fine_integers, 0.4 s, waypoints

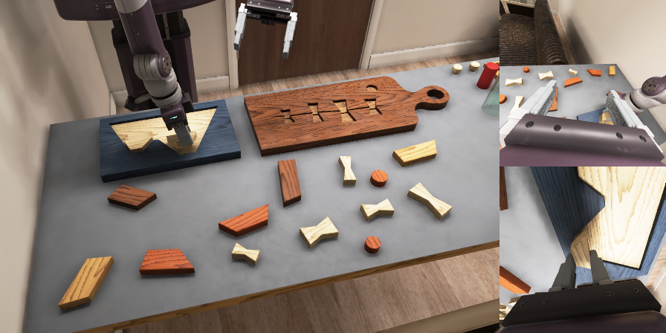R 377 18 73, 2 19 -98, -100 5 -1, 29. L 404 205 309, 76 -43 -48, -45 -89 9, 94. Base. Camera 1165 -41 828, -64 18 -75, 28 96 -1
37719,1762,7294,-20672,21614,1929,2930,40429,20516,30922,24109,-4993,13930,9400,0,0,0

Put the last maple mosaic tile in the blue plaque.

37653,2034,7143,-20503,21664,2120,93,40403,20531,30925,24106,-5002,13947,9400,0,0,0
